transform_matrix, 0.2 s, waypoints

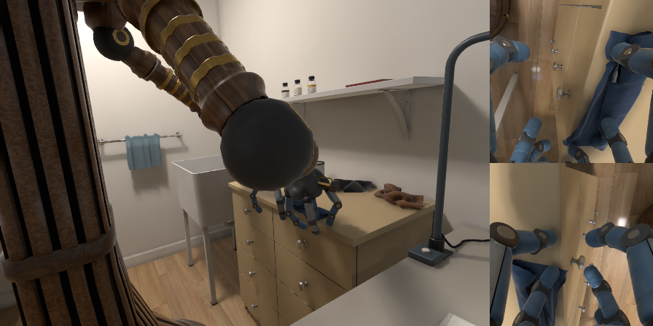R 530 -257 160, 25 -4 -97, -67 71 -21, 57, tips 0 -38 179, 38 0 178, 0 39 179, -38 0 178. L 526 -88 170, 18 0 -98, 55 83 10, 138, tips 0 78 179, 79 0 179, 0 -79 179, -80 0 179. Base. Camera 0 -781 494, 48 86 -18, 86 -50 -7
right matrix: -0.696 -0.673 0.252 0.530 -0.702 0.710 -0.044 -0.257 -0.150 -0.207 -0.967 0.160; gripper: 0.057; thumb: 0.000 -0.038 0.179; index: 0.038 0.000 0.178; middle: 0.000 0.039 0.179; ring: -0.038 0.000 0.178
left matrix: -0.813 0.553 0.182 0.526 0.562 0.827 -0.004 -0.088 -0.152 0.099 -0.983 0.170; gripper: 0.138; thumb: 0.000 0.078 0.179; index: 0.079 0.000 0.179; middle: 0.000 -0.079 0.179; ring: -0.080 0.000 0.179
base: 0.000 0.000 0.000

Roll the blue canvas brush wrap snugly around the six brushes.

right matrix: -0.697 -0.675 0.242 0.530 -0.704 0.708 -0.052 -0.258 -0.137 -0.207 -0.969 0.156; index: 0.039 0.000 0.179; ring: -0.040 0.002 0.180
left matrix: -0.799 0.576 0.174 0.525 0.585 0.811 0.003 -0.084 -0.140 0.104 -0.985 0.175; gripper: 0.139; thumb: 0.000 0.079 0.179; middle: 0.000 -0.080 0.179; ring: -0.079 0.000 0.179
